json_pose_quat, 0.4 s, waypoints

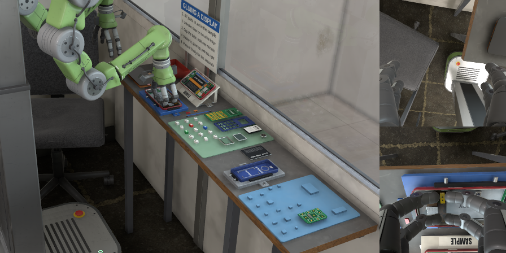R 413 -109 17, 12 -1 -99, 0 100 -1, 6, tips 18 -12 131, 18 11 131, -18 10 130, -18 -10 130. L 352 314 78, 0 0 -100, 12 -99 0, 126, tips 18 74 147, 18 -74 147, -18 -74 147, -18 74 147. Base. Camera -406 -1742 961, 43 76 -49, 88 -47 5
{"right": {"position": [0.413, -0.109, 0.017], "rotation": [0.061, 0.000, 0.998, -0.003], "gripper": 0.006, "thumb": [0.018, -0.012, 0.131], "index": [0.018, 0.011, 0.131], "middle": [-0.018, 0.010, 0.130], "ring": [-0.018, -0.010, 0.130]}, "left": {"position": [0.352, 0.314, 0.078], "rotation": [0.001, 0.998, 0.058, 0.000], "gripper": 0.126, "thumb": [0.018, 0.074, 0.147], "index": [0.018, -0.074, 0.147], "middle": [-0.018, -0.074, 0.147], "ring": [-0.018, 0.074, 0.147]}, "base": [0.000, 0.000, 0.000]}

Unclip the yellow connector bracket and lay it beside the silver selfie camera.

{"right": {"position": [0.418, -0.109, 0.016], "gripper": 0.000, "thumb": [0.018, -0.006, 0.130], "index": [0.018, 0.006, 0.131], "middle": [-0.018, 0.005, 0.130], "ring": [-0.018, -0.005, 0.130]}}
